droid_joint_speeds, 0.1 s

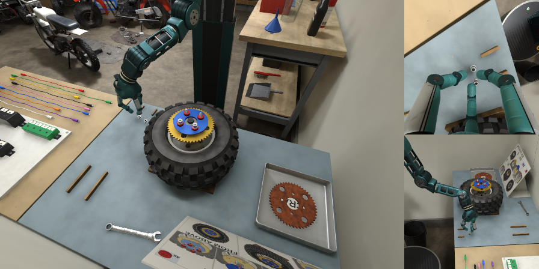R joints 25 20 61 -32 -53 -127, 472 -235 53, 0 0 -100, -41 91 0, 23, tips 0 -19 152, 17 10 153, -17 10 152. Torso joints 835. Base. Camera 998 177 615, -62 -13 -77, -22 98 1

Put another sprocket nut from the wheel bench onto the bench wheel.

[0.02, 0.00, -0.12, 0.00, 0.16, -0.04, 0.85, 0.000, 0.000, 0.000, 0.000, 0.000, 0.000, 0.000, 0.000, 0.000, 0.000, 0.000, 0.000, 0.00]
